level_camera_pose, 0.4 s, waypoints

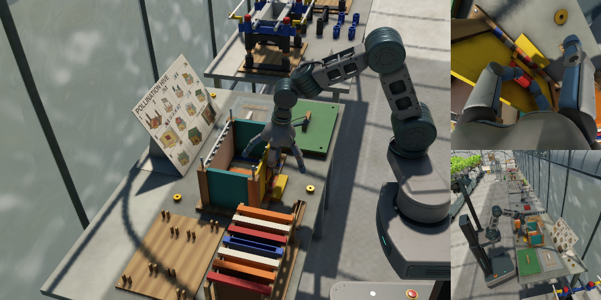R 90 957 1122, -14 99 1, -34 -4 -94, 21, tips 0 -20 156, 98 0 156, 0 20 157, -97 0 156. Base. Camera 1061, -4 62 78, 100 7 0
R523739531486599501466496406021t500500500i500500500m500500500r500500500 B500500500

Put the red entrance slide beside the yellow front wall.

R522739531487599498465494406006t500528483m500458467r499500500
